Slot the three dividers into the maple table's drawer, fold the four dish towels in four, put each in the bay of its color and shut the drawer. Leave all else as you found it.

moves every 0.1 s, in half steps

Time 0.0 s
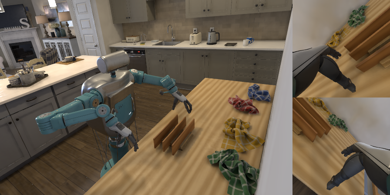C525 R459659445500600500585500448096t515488623i521606624m504606625e366616446 L545664531500600500415500552096t515512623i521394624m504394625e534644610

hold
B495500500
B482500500
B466500500
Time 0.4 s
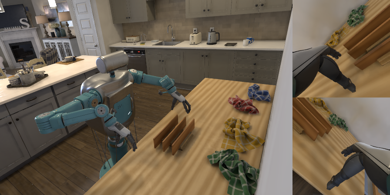C525 R456660447499600500585501448096t515488623i521606624m504606625e363616448 L541664533500600500415500552096t515512623i521394624m504394625e531644612

B454500500
B451500500
B456500500
B467500500
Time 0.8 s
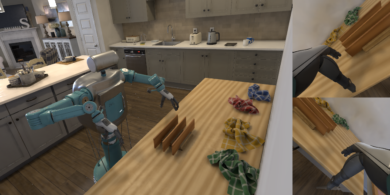C525 R437659459500600500585500448096t515488623i521606624m504606625e346616459 L523663544500600500415500552096t515512623i521394624m504394625e514644623

B483500500
B495496499
B497487498
B492476496
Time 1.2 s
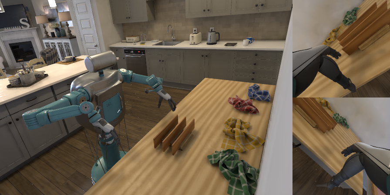C525 R433660457499600500585501447096t515488623i521606624m504606625e340616460 L519664542500600500415500552096t515512623i521394624m504394625e508644623

B485465495
B479457493
B476450492
B475445491
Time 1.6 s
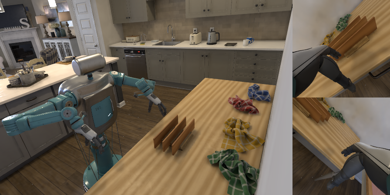C525 R411659444500600500584500446096t515488623i521606624m504606625e321616449 L499664527500600500416500554096t515512623i521394624m504394625e492644609

B474443491
B474443492
B475446492
B478451492
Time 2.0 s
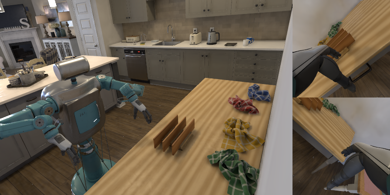C525 R387659430500600500583500444096t515488623i521606624m504606625e294616436 L477664511500600500417500556096t515512623i521394624m504394625e470644591

B481458493
B485466495
B489477497
B494488498
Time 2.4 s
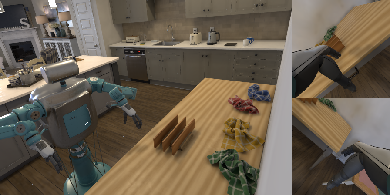C525 R369660420500600500582500442096t515488623i521606624m504606625e278616428 L460664499500600500418500558096t515512623i521394624m504394625e456644580

hold
hold
hold
hold
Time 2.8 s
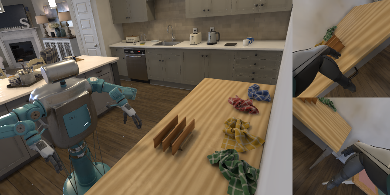C525 R370659420500600500582500442096t515488623i521606624m504606625e277616428 L461664500500600500418500558096t515512623i521394624m504394625e455644580

hold
hold
hold
L501504504498500498500t500495501i500505501m500506500
L500508510493502495500t500489501i500511501m500511500
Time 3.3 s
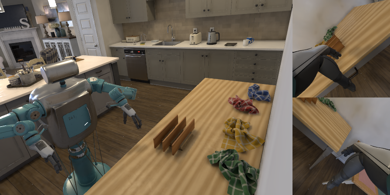C525 R370659420500600500582500442096t515488623i521606624m504606625e277616428 L461664500501600498418502558096t515509624i521398625m504397625e455645580

L501516518488502488500t500489501i500512501m500512500
L503522524483502485500t500487500i500512500m500512500
L501528528481502483500t500488500i500511500m500512500
L502530532478504482500t500488500i500511500m500512500
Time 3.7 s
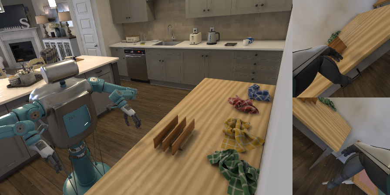C525 R370659420500600500582500442096t515488623i521606624m504606625e277616428 L461669505512598485421518558065t515493624i521414626m504413625e454650591

L502530532478504482500t500487500i500511500m500512500
L502530532478502482500t500497500i500501500m500501500
L502530530478502482500t500489499i500506499m500503499
L504530530478504482500t500499500i500504500m500504500
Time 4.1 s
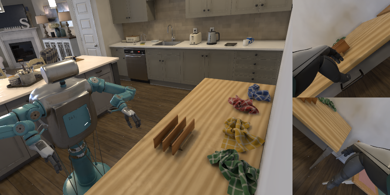C525 R370659420500600500582500442096t515488623i521606624m504606625e277616428 L463675511524592469426538555047t515483624i521421625m504420625e450655608

L504530530478504482500t500497500i500505500m500505500
L502532532478504482500i500501500m500500501
L502532532478502482500t501489498i500507499m500502499
L504532530478502482500t500499500i500501500m500502500
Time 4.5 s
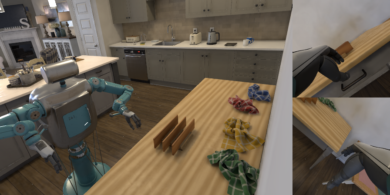C525 R370659420500600500582500442096t515488623i521606624m504606625e277616428 L463681517535582454433556549037t516478624i521427625m504423625e442658622

L505532528478504482500t500496500i500503500m500503500
L507534525480504481500t499505501i500497501m500501501e471506540
L508536521481504483500i500498500e473510528
L511538514483502485500e473518517
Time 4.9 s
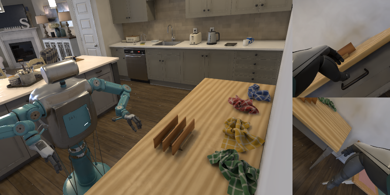C525 R370659420500600500582500442096t515488623i521606624m504606625e277616428 L465688521543569442442570541040t515481624i521425625m504425626e436660631

L514540510485502487500
L517542503485504487500
L520546498486504488500
L521548494488504488500
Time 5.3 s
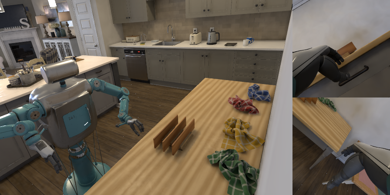C525 R370659420500600500582500442096t515488623i521606624m504606625e277616428 L469697521547559434450579535041t515481624i521425625m504425626e431666631

L524548489490502490500
L524544487492502491500
L517532491495502495500
L509520494497502496500
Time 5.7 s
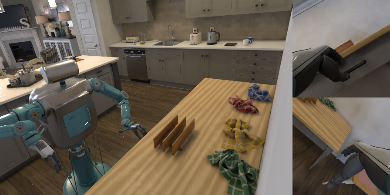C525 R370659420500600500582500442096t515488623i521606624m504606625e277616428 L474705519549552430455584531041t515481624i521425625m504425626e428673626

L504510497
L502504500
hold
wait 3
L502500502
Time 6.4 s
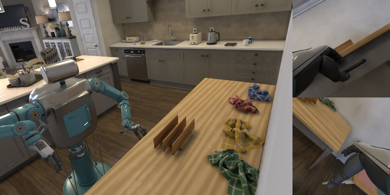C525 R370659420500600500582500442096t515488623i521606624m504606625e277616428 L474706519549552430456584531041t515481624i521425625m504425626e428673625

hold
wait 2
L502500498
L505504493
L510508486
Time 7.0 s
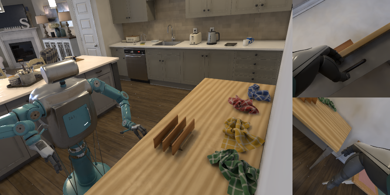C525 R370659420500600500582500442096t515488623i521606624m504606625e277616428 L475706518549552430456584531041t515481624i521425625m504425626e428674625

L511512484
L512514479
L514516479
L514516479
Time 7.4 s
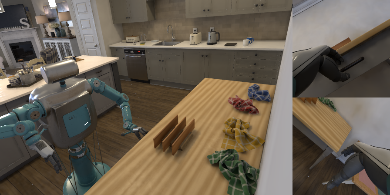C525 R370659420500600500582500442096t515488623i521606624m504606625e277616428 L477709514549552430456584531041t515481624i521425625m504425626e429676620

L515512481
L510508486
L507506493
Lm500499499
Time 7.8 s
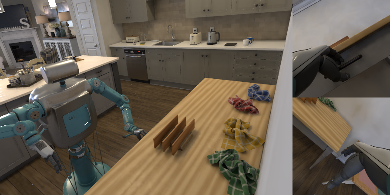C525 R370659420500600500582500442096t515488623i521606624m504606625e277616428 L479711511549552430456584531041t515481624i521425625m504426626e429678616

hold
hold
Lt500494500i500504500m500504500
hold
L502500500500500500500i500504500
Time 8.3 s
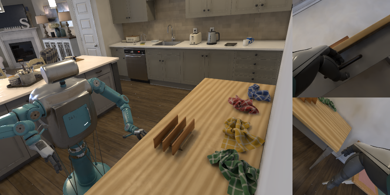C525 R370659420500600500582500442096t515488623i521606624m504606625e277616428 L480711511549552430456584531036t515479625i521427625m504428625e429678616

Lt500495500i500504500m500504500
L500500500t500496500i500504500m500504500
Lt500495500i500504500m500504500
Lt500495500i500504500m500504500
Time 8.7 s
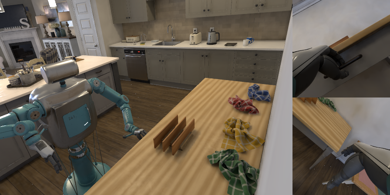C525 R370659420500600500582500442096t515488623i521606624m504606625e277616428 L480711511549552430456584531025t515473625i521432625m504434625e429678616

Lt500495500i500504500m500504500
Lt500495500i500504500m500504500
Lt500495500i500505500m500504500
Lt500495500i500505500m500504500
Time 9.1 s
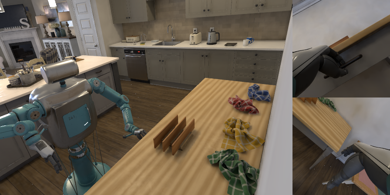C525 R370659420500600500582500442096t515488623i521606624m504606625e277616428 L480711511549552430456584531014t515467625i521438625m504438625e429678616

Lt500495500i500505500m500504500
Lt500495500i500505500m500504500
Lt500500499i500505500m500504500
Li500505500m500504500
